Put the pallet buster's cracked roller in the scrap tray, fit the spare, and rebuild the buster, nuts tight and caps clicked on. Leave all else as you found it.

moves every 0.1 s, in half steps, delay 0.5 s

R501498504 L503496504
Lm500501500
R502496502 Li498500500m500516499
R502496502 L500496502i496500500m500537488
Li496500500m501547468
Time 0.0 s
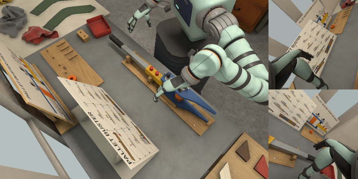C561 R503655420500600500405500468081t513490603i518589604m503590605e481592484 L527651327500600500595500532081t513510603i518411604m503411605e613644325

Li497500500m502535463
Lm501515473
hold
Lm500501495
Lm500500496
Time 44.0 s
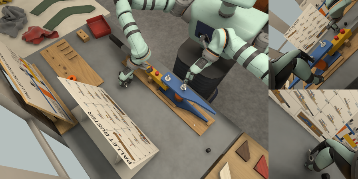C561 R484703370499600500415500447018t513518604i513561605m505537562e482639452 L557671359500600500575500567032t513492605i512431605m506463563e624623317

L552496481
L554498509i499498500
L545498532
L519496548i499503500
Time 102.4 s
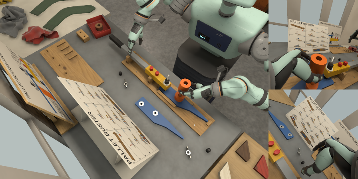C561 R497658391500600500438500422040t513503605i512575605m506537562e491617482 L551676348446557561575500566026t512487604i512435605m505462553e661665312

L502500502
L502502502
L502502502
hold
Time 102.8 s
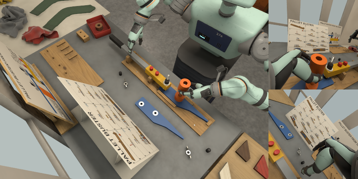C561 R497658391500600500438500422040t513503605i512575605m506537562e491617482 L551676348446557561575501566026t512487604i512435605m505462553e661665312

hold
hold
L502502502
L502510502
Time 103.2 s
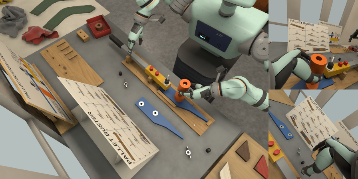C561 R497658391500600500438500422040t513503605i512575605m506537562e491617482 L551676348446557561575500566026t512487604i512435605m505462553e661666312

R502498502 L502514502
L502514502
L502514502
L501516504
L501520504
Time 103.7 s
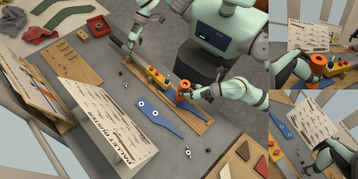C561 R497658391500600500438500422040t513503605i512575605m506537562e491617482 L551678348446557561575501566026t512487604i512435605m505462553e661667312

L502526502
L502524500
L502518502
L500512502
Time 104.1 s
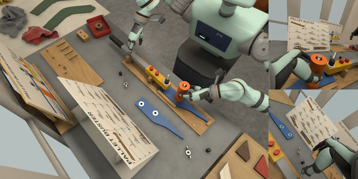C561 R497658390500600500438500422040t513503605i512575605m506537562e491617482 L551681347446557561575501566026t512487604i512435605m505462553e662669312

L500508502t501490499i501510499
L502504502t500496500i500503500
L502500502t500501500i500499500
Lt500501500i500499500
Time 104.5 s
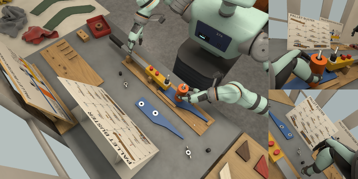C561 R497658390500600500438500422040t513503605i512575605m506537562e491617482 L551687348446557561575500566026t512487604i512435605m505462553e662674314

Lt500502500i500498500
Lt500502500i500498500
Lt500505500i500495500m500500501
Lt500507500i500493500m500501504
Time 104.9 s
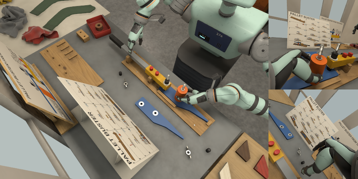C561 R497658390500600500438500422040t513503605i512575605m506537562e491617482 L551689348446557561575501566027t512488605i512434605m505462553e663675314

Lt501506500m500500505
Lt501503500m500500505
R502498498t500501500i500498500 L504496499m500500505
R504500487t500499500i500501500 L509488493m500501504
R506502473500504500500 L518478483
R511506448500506500500 L527470474i501500500
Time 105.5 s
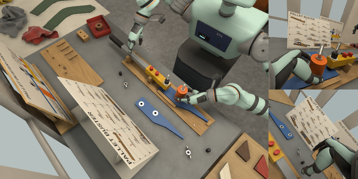C561 R497658390500600500438500422040t513503605i512575605m506537562e491617482 L551690348446557561575500566037t512495605i512427606m505463556e663675314

R516510425500508500500t500499500i500501500 L534460467
R518514411498510502500 L535448465
R519516404498510502500t500498500i500502500 L531440465
R517516405498510500500 L521440465
